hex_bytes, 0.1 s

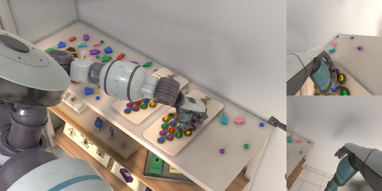R 451 819 581, 0 100 0, 77 0 64, 119, tips 21 -14 152, 30 130 154, 6 130 155. L 188 1063 929, 0 100 0, -90 0 -44, 3, tips 24 -41 134, 28 -72 136, 9 -56 78. Base. Camera 1083, -1 69 72, 100 1 0

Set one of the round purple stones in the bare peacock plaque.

8008008008008008000008008008008008008008008008008017FE836800800800FFF8008008007FB80C7F6800800800800800800
